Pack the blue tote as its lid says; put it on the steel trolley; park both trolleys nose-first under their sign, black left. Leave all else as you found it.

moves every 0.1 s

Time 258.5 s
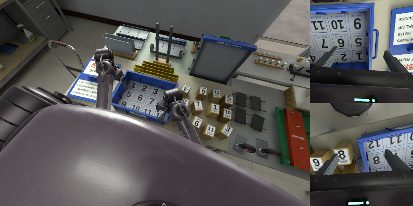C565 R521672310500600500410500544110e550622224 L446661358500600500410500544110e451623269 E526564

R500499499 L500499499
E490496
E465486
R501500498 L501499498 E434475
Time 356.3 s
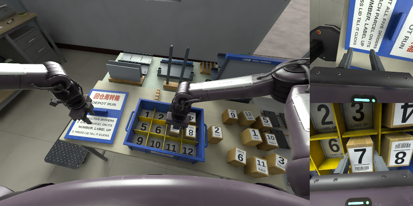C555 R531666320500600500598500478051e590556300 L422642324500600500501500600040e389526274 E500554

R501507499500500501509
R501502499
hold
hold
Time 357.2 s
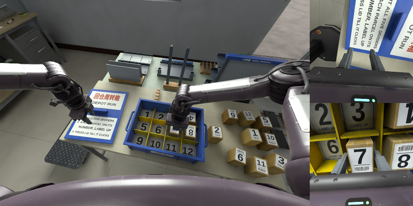C555 R531668320500600500598500478060e590557301 L422642324500600500501500600040e389526274 E500554

R501487499
R502473499
R509462501
R518459503500499500512
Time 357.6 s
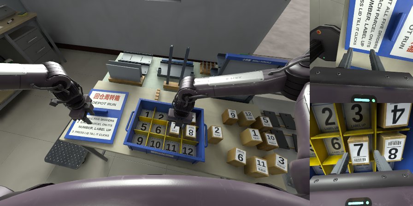C555 R534656321500600500598501479060e594551299 L422642324500600500501500600040e389526274 E500554

R533471507
R546488511e529488481
R552499513e527493480
R553502513e523497481
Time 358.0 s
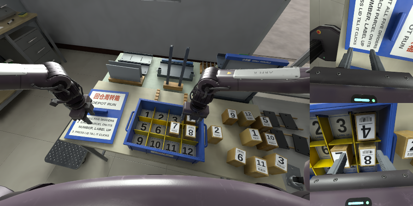C555 R553651326499600500598501479072e606545291 L422642324500600500501500600040e389526274 E500554

R553502512
R552502512
R552503512
R551502513
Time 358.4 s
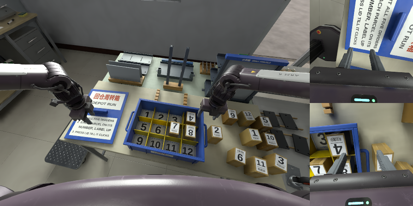C555 R576652332499600500598501479072e615546281 L422643324500600500501500600040e389527274 E500554

R551502513500499499500e512508487
R552502513e510508489
R552503512e506503493
R551502513e504505496
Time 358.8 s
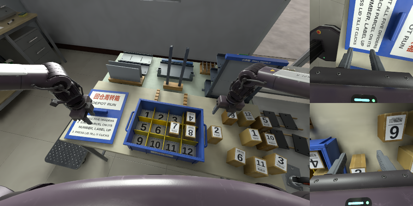C555 R599654338500600500598500480072e620548276 L422643324500600500501500600040e389526274 E500554

R550501513e502509499
R549502511e498506504
R541502509
R530501508
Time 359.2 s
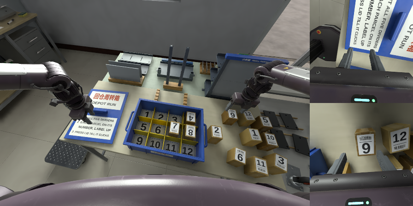C555 R619655343500600500598500480072e620550276 L422642324500600500501500600040e388526274 E500554

R515500504
R504499500
hold
hold
